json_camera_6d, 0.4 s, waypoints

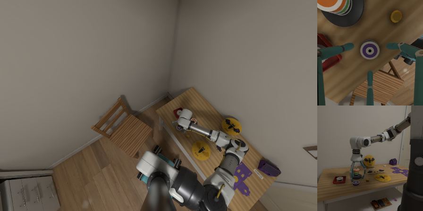R 202 199 1185, 0 44 90, -64 69 -34, 87, tips 0 -50 199, 43 25 200, -44 25 199. Base. Camera 1213, 0 -44 -90
{"arm": {"position": [0.202, 0.199, 1.185], "rotation": [0.769, 0.575, -0.280, -0.640, 0.691, -0.337], "gripper": 0.087, "thumb": [0.000, -0.050, 0.199], "index": [0.043, 0.025, 0.200], "middle": [-0.044, 0.025, 0.199]}, "base": [0.000, 0.000, 0.000]}

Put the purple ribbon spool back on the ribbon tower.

{"arm": {"position": [0.204, 0.210, 1.211], "rotation": [0.769, 0.575, -0.280, -0.639, 0.691, -0.337], "gripper": 0.077, "thumb": [0.000, -0.045, 0.199], "index": [0.039, 0.022, 0.200], "middle": [-0.040, 0.022, 0.199]}, "base": [0.000, 0.000, 0.000]}
